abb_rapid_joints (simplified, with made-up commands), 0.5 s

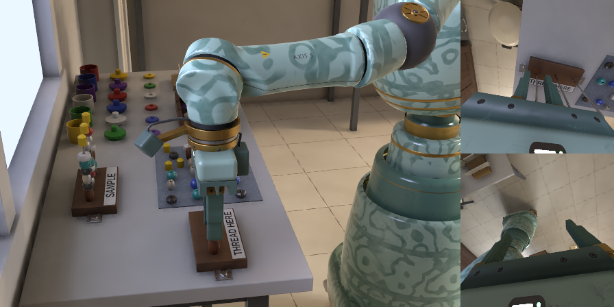R joints 1 120 20 136 -88 90 -157, 334 -306 276, 0 0 -100, 0 -100 0, 110. L joints 62 56 -35 46 95 -109 22, 510 615 63, 1 1 -100, 12 -99 -1, 28. Torso joints 283. Camera 501 1329 520, -2 -90 -44, -100 2 -1
T_ROB_R: MoveAbsJ [1.2,120.3,20.3,135.7,-88.2,90.2,-156.7], v10, fine, tool0;
T_ROB_R: g_MoveTo 110.0;
T_ROB_L: MoveAbsJ [61.5,55.7,-35.2,46.0,95.0,-108.7,21.9], v10, fine, tool0;
T_ROB_L: g_MoveTo 28.3;
Set_torso [282.8];

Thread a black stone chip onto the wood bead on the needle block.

T_ROB_R: MoveAbsJ [1.3,120.3,20.2,135.7,-88.2,90.2,-156.7], v10, fine, tool0;
T_ROB_L: MoveAbsJ [68.0,61.9,-35.2,59.9,110.0,-129.6,41.2], v300, fine, tool0;
